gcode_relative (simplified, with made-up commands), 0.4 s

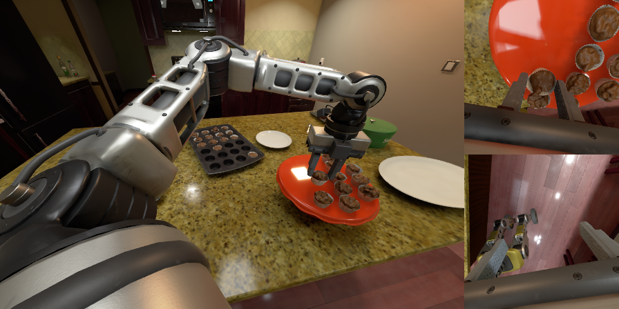R 300 -356 396, 0 0 -100, 0 -100 0, 110. L 479 145 160, 0 1 -100, 58 -81 -1, 42. Base. Head 49 35. Camera 98 66 440, 53 62 -58, 76 -65 0

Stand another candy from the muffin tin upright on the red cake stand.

T2 G91 G1 X0.5 Y-5.5 Z-23.6 A0.0 B0.0 C0.0 S38.8
